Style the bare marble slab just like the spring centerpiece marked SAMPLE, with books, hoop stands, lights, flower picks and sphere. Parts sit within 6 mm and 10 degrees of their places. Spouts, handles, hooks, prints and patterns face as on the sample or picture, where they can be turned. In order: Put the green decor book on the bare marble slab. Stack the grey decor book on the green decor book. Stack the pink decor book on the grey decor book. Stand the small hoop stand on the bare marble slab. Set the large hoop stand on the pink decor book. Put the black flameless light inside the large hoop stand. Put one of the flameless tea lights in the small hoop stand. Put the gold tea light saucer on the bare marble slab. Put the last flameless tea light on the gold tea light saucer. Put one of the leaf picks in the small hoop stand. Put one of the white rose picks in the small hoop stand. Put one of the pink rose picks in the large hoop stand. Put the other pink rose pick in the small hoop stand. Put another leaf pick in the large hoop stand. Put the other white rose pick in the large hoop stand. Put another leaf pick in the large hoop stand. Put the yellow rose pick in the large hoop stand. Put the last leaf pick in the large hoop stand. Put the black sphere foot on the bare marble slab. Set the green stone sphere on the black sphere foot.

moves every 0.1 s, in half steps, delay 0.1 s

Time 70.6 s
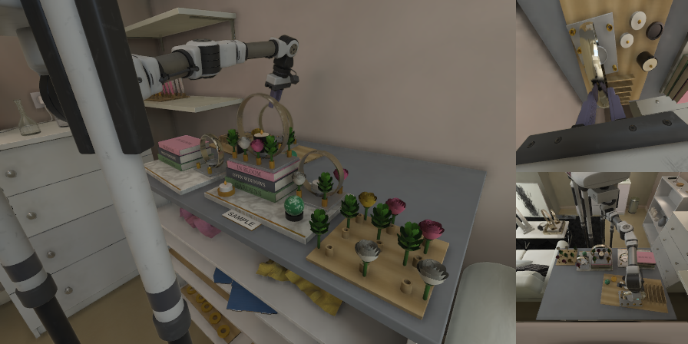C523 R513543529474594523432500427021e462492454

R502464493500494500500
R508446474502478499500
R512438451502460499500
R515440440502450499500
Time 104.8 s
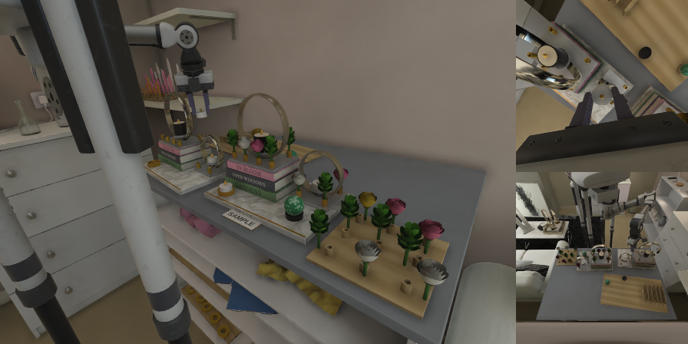C523 R448533472499597522600499507035e366473432

R387470468497534499500
R380496485500536500500
R384528509502536499500
R396554530502532499500
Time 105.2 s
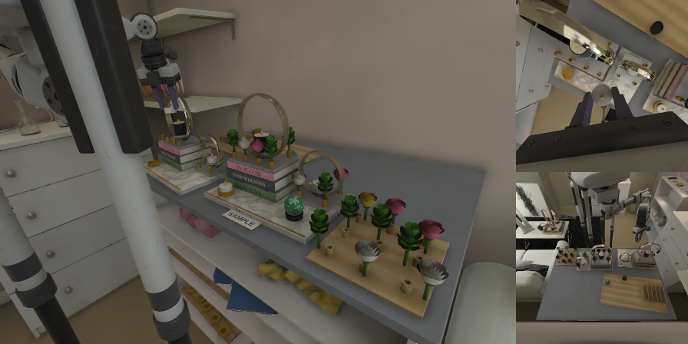C523 R424529466506597522598498482035e347480409

R413576548502528499500
R424586554503526501500
R428588559503526501500
R430588559504524501500
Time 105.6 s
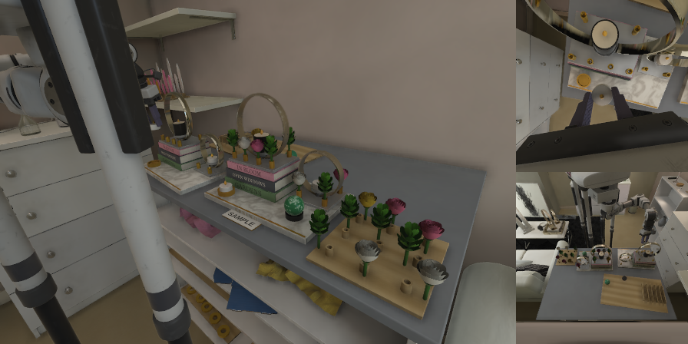C523 R407545476511597522593498462035e340496398

R441588550504520499500
R456586539503516501500e499558496
R476580521503510501500
R490570508
